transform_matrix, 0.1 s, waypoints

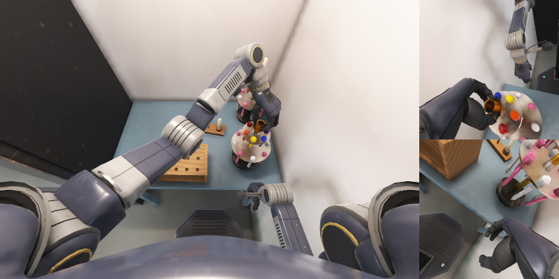R 212 -191 63, -42 1 -91, 91 0 -42, 41, tips 15 19 124, 24 75 126, 7 74 125, -10 40 66, -22 39 60. L 453 -194 316, 0 0 -100, 65 76 0, 26, tips 16 -26 125, 25 -67 126, 6 -67 125, -10 -43 56, -22 -42 51. Base. Head 0 59. Camera 100 -2 784, 52 0 -86, 0 -100 0
right matrix: 0.005 0.907 -0.421 0.212 1.000 -0.002 0.008 -0.191 0.006 -0.421 -0.907 0.063; gripper: 0.041; thumb: 0.015 0.019 0.124; index: 0.024 0.075 0.126; middle: 0.007 0.074 0.125; ring: -0.010 0.040 0.066; little: -0.022 0.039 0.060
left matrix: -0.763 0.646 0.003 0.453 0.646 0.763 -0.003 -0.194 -0.005 0.000 -1.000 0.316; gripper: 0.026; thumb: 0.016 -0.026 0.125; index: 0.025 -0.067 0.126; middle: 0.006 -0.067 0.125; ring: -0.010 -0.043 0.056; little: -0.022 -0.042 0.051
base: 0.000 0.000 0.000
head: 0.000 1.028

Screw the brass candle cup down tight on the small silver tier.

right matrix: -0.005 0.905 -0.425 0.213 1.000 0.008 0.005 -0.191 0.008 -0.425 -0.905 0.063; gripper: 0.042; thumb: 0.015 0.018 0.124; ring: -0.010 0.040 0.065; little: -0.021 0.039 0.059
left matrix: -0.935 0.354 0.003 0.452 0.354 0.935 -0.001 -0.193 -0.004 0.000 -1.000 0.317; gripper: 0.030; thumb: 0.016 -0.025 0.124; index: 0.025 -0.070 0.126; middle: 0.006 -0.070 0.125; ring: -0.010 -0.041 0.056
base: 0.001 -0.001 0.000
head: -0.005 1.025
